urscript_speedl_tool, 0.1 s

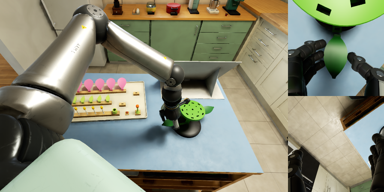R 539 235 54, 0 100 0, -83 0 55, 126, tips 0 -75 145, 23 74 147, 0 74 147, -23 74 147. L 131 611 377, 12 99 6, 38 1 -93, 43, tips 0 31 145, 23 -27 146, 0 -30 147, -23 -28 146. Base. Head 34 48. Camera 717, 0 74 67, 100 0 0

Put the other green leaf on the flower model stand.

speedl(in_tool([0.000, 0.000, 0.000, 0.00, 0.00, 0.00]), a=5) # right
rq_move(0) # right
set_thumb([0.000, 0.000, 0.000]) # right
set_index([0.000, 0.000, 0.000]) # right
set_middle([0.000, 0.000, 0.000]) # right
set_ring([0.000, 0.000, 0.000]) # right
speedl(in_tool([0.039, 0.006, 0.015, 0.00, 0.00, 0.00]), a=5) # left
rq_move(198) # left
set_thumb([0.000, -0.010, -0.001]) # left
set_index([0.000, 0.013, 0.001]) # left
set_middle([0.000, 0.000, 0.000]) # left
set_ring([0.000, 0.010, 0.000]) # left
set_base([0.000, 0.000, 0.00])
set_head([0.00, 0.00])
